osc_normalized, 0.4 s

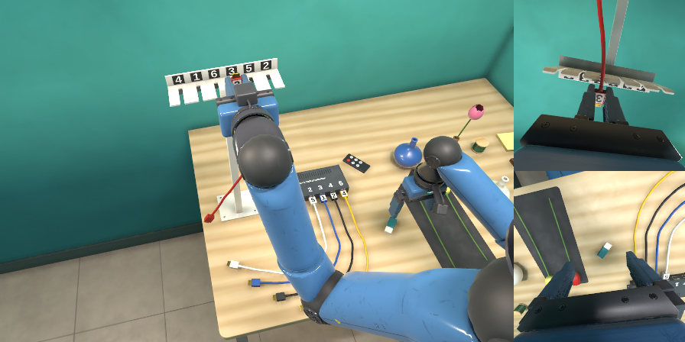R 462 2 881, 0 0 -100, 0 100 0, 94. L 570 425 1293, 98 0 -18, 0 100 0, 19. Base. Camera 24 498 1739, 60 -11 -79, -22 -98 -3

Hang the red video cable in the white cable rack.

[0.000, 0.000, 0.000, 0.000, 0.000, 0.000, -1.00, 0.167, 0.002, -0.044, 0.000, 0.000, 0.000, 1.00, 0.000, 0.000, 0.000]
